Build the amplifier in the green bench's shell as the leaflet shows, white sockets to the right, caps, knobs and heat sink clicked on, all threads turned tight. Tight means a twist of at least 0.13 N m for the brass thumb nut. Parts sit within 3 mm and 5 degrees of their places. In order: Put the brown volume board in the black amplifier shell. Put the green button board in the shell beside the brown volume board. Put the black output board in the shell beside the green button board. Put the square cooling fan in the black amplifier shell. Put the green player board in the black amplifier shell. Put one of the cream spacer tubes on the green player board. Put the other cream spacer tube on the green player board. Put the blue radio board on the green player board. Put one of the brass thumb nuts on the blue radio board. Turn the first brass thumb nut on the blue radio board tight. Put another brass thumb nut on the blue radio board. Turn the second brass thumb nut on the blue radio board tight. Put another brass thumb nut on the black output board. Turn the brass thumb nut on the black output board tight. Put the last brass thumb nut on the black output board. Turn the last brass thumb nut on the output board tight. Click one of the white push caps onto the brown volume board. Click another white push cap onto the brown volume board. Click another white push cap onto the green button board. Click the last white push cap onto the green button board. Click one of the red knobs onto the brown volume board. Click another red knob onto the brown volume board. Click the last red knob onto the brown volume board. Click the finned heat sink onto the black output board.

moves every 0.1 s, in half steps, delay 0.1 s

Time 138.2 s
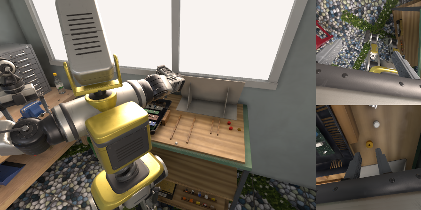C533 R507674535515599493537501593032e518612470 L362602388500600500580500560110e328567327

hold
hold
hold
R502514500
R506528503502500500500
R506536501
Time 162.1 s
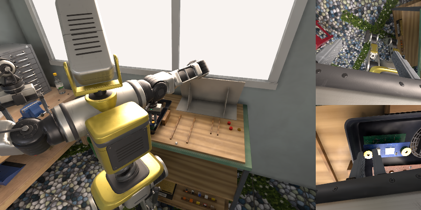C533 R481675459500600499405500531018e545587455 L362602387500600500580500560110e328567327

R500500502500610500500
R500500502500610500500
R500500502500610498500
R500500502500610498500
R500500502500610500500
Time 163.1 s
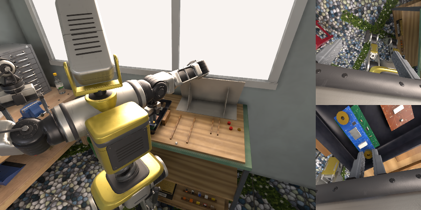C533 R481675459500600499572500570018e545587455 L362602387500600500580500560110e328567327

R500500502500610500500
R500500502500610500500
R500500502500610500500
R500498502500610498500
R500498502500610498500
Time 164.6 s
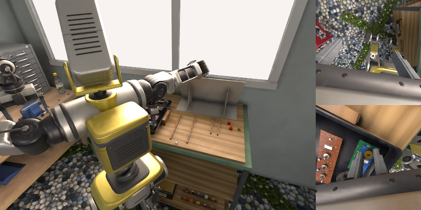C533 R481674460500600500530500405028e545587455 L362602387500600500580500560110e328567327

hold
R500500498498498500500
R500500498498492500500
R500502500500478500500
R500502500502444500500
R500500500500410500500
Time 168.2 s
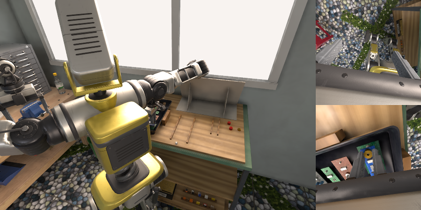C533 R481675459499600500455499411018e545587455 L362602387500600500580500560110e328567327

R502500502500508498500
R502500502500522500500
R502500500500558500500
R502500500500592500500
R502500500500606500500
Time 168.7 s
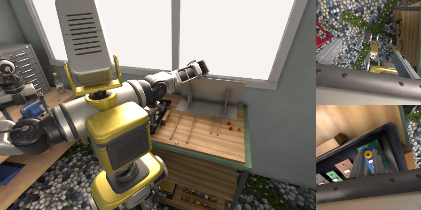C533 R481675459500600500437499422018e545587455 L362602387500600500580500560110e328567327

R502500500500610500500
R500500500500610500500
R500500500500610500500
R500500500498610500500
R500498500498610500500
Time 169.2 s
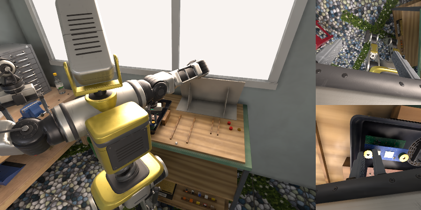C533 R481675459500600500401500512018e545587455 L362602387500600500580500560110e328567327

R500498500500610500500
R500498500500610500500
R500498500500610500500
R498498502500610500500
R498498502500610500500
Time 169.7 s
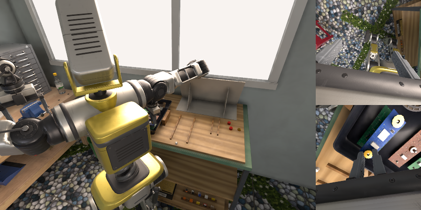C533 R481675459500600500458500591018e545587455 L362602387500600500580500560110e328567327

R500498502500610500500
R500498502500610500500
R498498502500610500500
R500498502500610500500
R500498502500610500500
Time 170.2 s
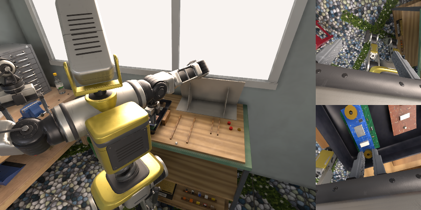C533 R481675459500600500556500583018e545587455 L362602387500600500580500560110e328567327

R500498502500610500500
R500498502500610500500
R499498504500610500500
R499498504500610500500
R499498504500610498500
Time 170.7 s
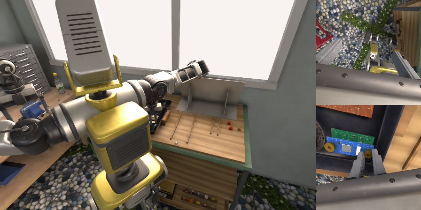C533 R481675459500600499600500495018e545587455 L362602387500600500580500560110e328567327

R502498502500610498500
R502498502502610498500
R502498502502604498500
R502498502500576500500
R502498502500544500500
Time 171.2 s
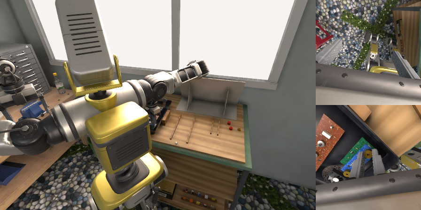C533 R481675459500600500549500413018e545587455 L362602387500600500580500560110e328567327

R502498502500520500500
hold
hold
R502498502500498498510
R502498502500498498509
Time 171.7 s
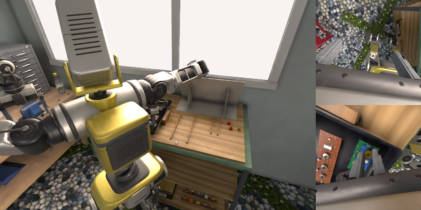C533 R481675459499600500530500405018e545587455 L362602387500600500580500560110e328567327

hold
hold
hold
R500500500500492500500
R500500500500478500500
R500500500500444500500
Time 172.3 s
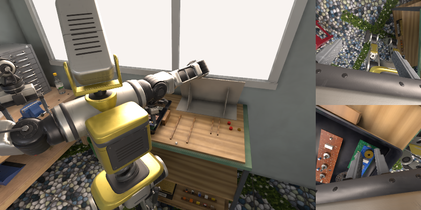C533 R481674460500600500533500406027e545587455 L362602387500600500580500560110e328567327

R500500500500410500500
R500500500500394500500
R500500500500390500500
R500500500500390502500
R500500500500390502500
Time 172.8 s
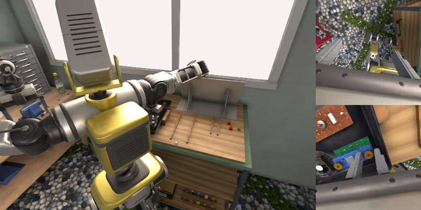C533 R481674460500600500590499456027e545587455 L362602387500600500580500560110e328567327

R500500500502390500500
R500500500502390500500
R500500498500390500500
R500500500500390500500
R500500500500390500500
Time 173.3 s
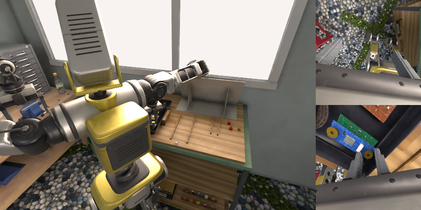C533 R481674459500600500584500554027e545587455 L362602387500600500580500560110e328567327

R500500500500392500500
R500500500500392500500
R500500500500390500500
R500500500500390500500
R500500500500390500500
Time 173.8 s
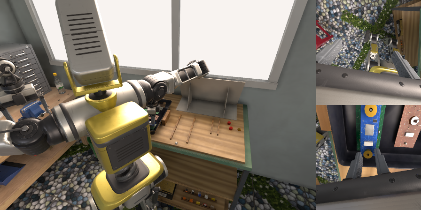C533 R481674459500600500498500600027e545587455 L362602387500600500580500560110e328567327

R500500500500390500500
R500500500500390500500
R500500500500390502500
R500500500500390502500
R500500500500390500500
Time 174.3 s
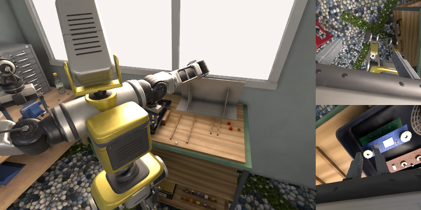C533 R481674459500600500413500550027e545587455 L362602387500600500580500560110e328567327

R500500500502390500500
R500500500502390500500
R500500500500390500500
R500500500500390500500
R500500500500396498500
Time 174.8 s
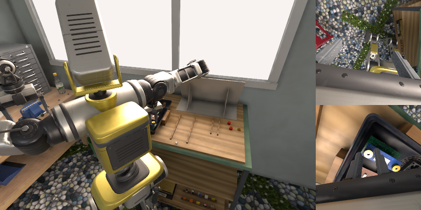C533 R481674459500600500412500452027e545587455 L362602387500600500580500560110e328567327

R500500500500424498500
R500500500500456500486
R500500500500482500500
hold
R500500502500500500500
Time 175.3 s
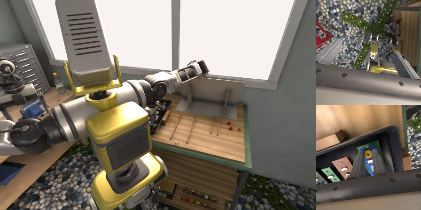C533 R481674459500600500454500411018e545587455 L362602387500600500580500560110e328567327

hold
R500500502500508500500
R500500502500522500500
R500500502500556500500
R500500502500590500500
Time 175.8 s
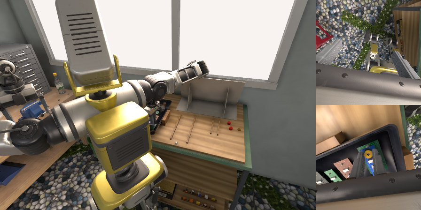C533 R481674459500600499444500417018e545587455 L362602387500600500580500560110e328567327

R500500502500608500500
R500500502502610500500
R500500500502610500500
R500500500500610500500
R500500500500610500500
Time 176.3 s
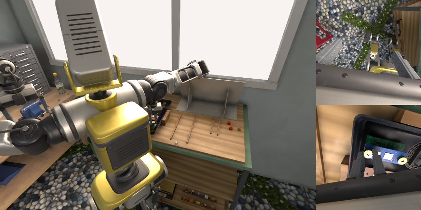C533 R481674459500600500400500502018e545587455 L362602387500600500580500560110e328567327

R500500500500610500500
R500500502500610500500
R500500502500610500500
R500500502500610500500
R500500502500610500500
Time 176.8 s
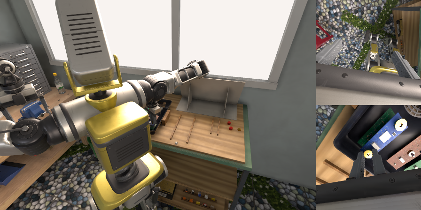C533 R481675459500600500449500586018e545587455 L362602387500600500580500560110e328567327

R500500502500610500500
R500500502500610500500
R500500502500610500500
R500500502500610500500
R500500502500610500500
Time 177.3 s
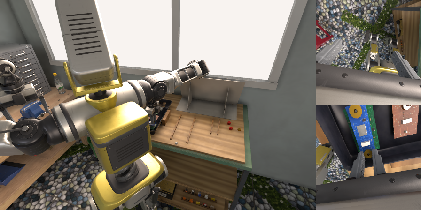C533 R481675459500600499547500588018e545587455 L362602387500600500580500560110e328567327

R500500502500610500500
R500500502500612500500
R500500502502606500500
R500500502502578498500
R500500502500544500500
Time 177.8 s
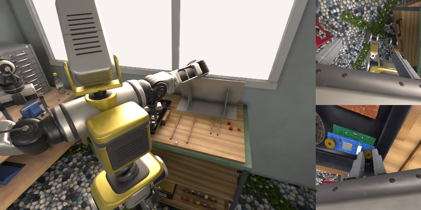C533 R481675459500600500599500510019e545587455 L362602387500600500580500560110e328567327

R500500502500520500500
hold
hold
R500500500500516500500
R500500500500534500500
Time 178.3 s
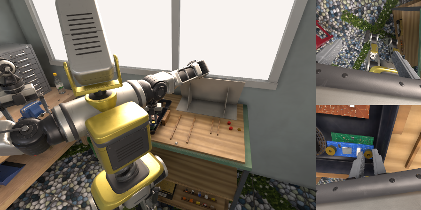C533 R481675459500600500600500495019e545587455 L362602387500600500580500560110e328567327

R500500500500540500500
R500500500500536500500
R500500500500522502500
hold
R500500500500502500500
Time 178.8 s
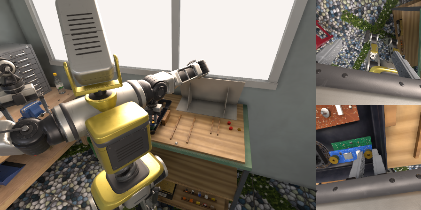C533 R481675459500600500595500467018e545587455 L362602387500600500580500560110e328567327

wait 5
R500502500
hold
hold
R500502500500516500500
R500502500500532500500
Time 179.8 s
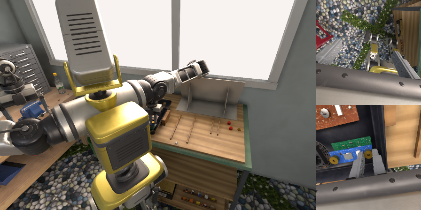C533 R481675459500600500594500465018e545587455 L362602387500600500580500560110e328567327

R500502500500538500500
R500502500500536500500
R498502500500524500500
hold
hold
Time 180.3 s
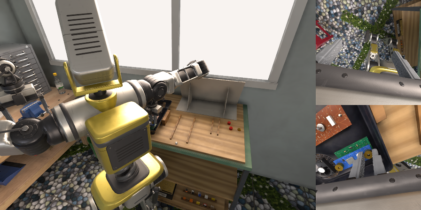C533 R481675459501600500582500442018e545587455 L362602387500600500580500560110e328567327

R498500500498502502510
R498500500498502502509
R500502500500502500500
hold
R500496500
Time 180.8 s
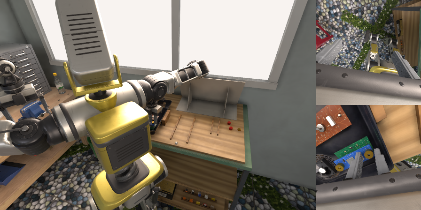C533 R481675459500600500581500441027e545587455 L362602387500600500580500560110e328567327

R499476504
R498460514500500500508
R494464546500498500500
R491474576500492500500
R495464576496468501500
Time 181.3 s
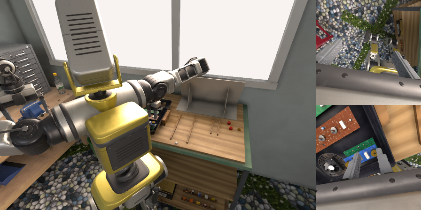C533 R480668466500600500581500442035e545584455 L362602387500600500580500560110e328567327

R501444561493444503500
R504434558493432503500
R502434559491428503500
R501436561491428503500
R503440562492428501500
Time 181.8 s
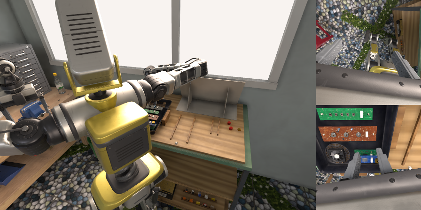C533 R480652484499600493600500493035e545586456 L362602387500600500580500560110e328567327

R506448560492428499500
R508458560492428497500e451560534
R513470561493430495500e455524535
R516482560493430493500e462500532
R518492558495430493500e469490527
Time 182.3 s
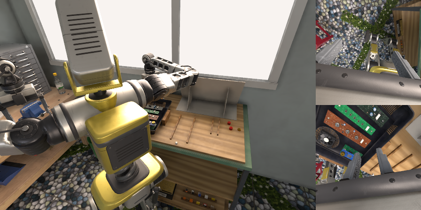C533 R482640500508599487583501555035e535600463 L362602388500600500580500560110e328567327

R519498554497434495500e476490520
R517500544497448495500e483486515
R513500531499464496500e488486512
R507500516500482498500
hold
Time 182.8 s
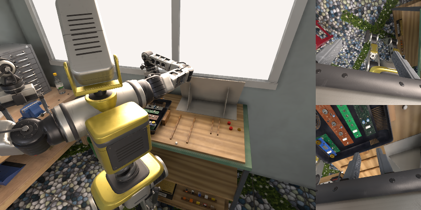C533 R487640511518598489549501587035e529597468 L362602387500600500580500560110e328567327

hold
hold
hold
R500508500e498510500 L500510500e500508500
R500524500e498526500 L500524500e500524500
R498540500500498500500e500538500 L500538500e500538500
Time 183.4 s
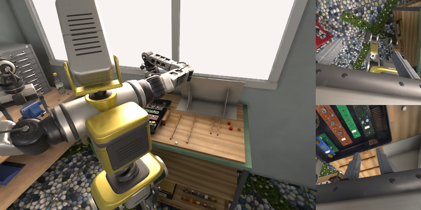C533 R487640511518598490548500587035e529598468 L362603387500600500580500560110e328568327

R500550500e500544500 L500550500e500546498
R500550500e500544500 L500552500e500546498
R500548500e500544500 L500548500e500546500
R500546500e500544500 L500544500e500544500
R500544500e500544500 L500542500e500544500
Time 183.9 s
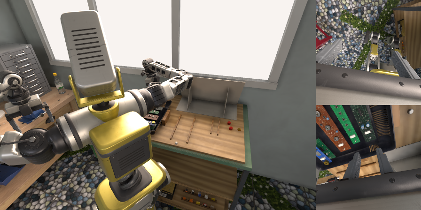C533 R487653511518598490548500588035e529609468 L362616387500600500580500560110e328580327

R500542500e498544502 L500542500e500544500
R500534500e498542502 L500536500e500540502
R500520500e498530502 L500520500e502528502
hold
L500500500
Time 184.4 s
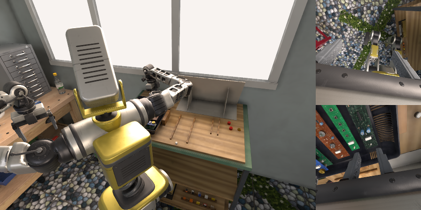C533 R487663511518598490548500588035e529620468 L362625387500600500580500560110e328590327

hold
hold
hold
R501504514498486498503
R503508531499470496500
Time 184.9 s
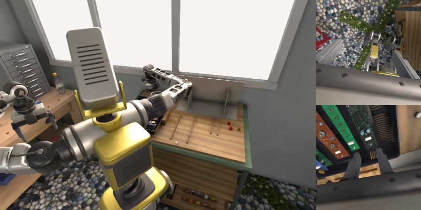C533 R487663511518598490548500588035e529620468 L362625387500600500580500560110e328590327

R505514550499454494500
R507516562499444494500
R508516568499436492500
R508518570499434492500
R507520572502432490500
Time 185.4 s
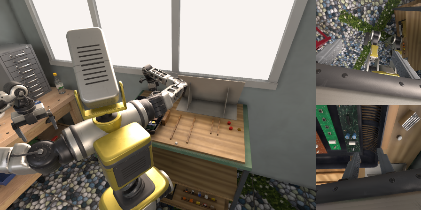C533 R488666525526597498506500600038e521622472 L362625387500600500580500560110e328590327

R507518572504432491500
R507518572503432492500
R507518572505432493500
R507518572507432493500
R507516572507434495500
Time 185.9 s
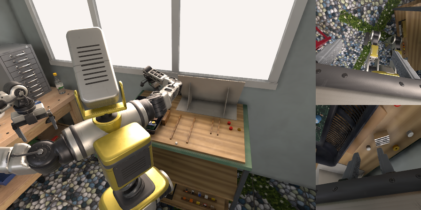C533 R490671544529594517446501584038e515622475 L362625387500600500580500560110e328590327

R508516570507436495500
R507516566507440495500
R505512552507452497500
R504508535506466499500
R501504518504482501500
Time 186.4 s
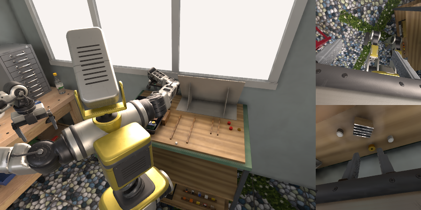C533 R492675561518592535410501544038e512623476 L362625387500600500580500560110e328590327

R501502506502494500500
hold
hold
R501514506
R504528513
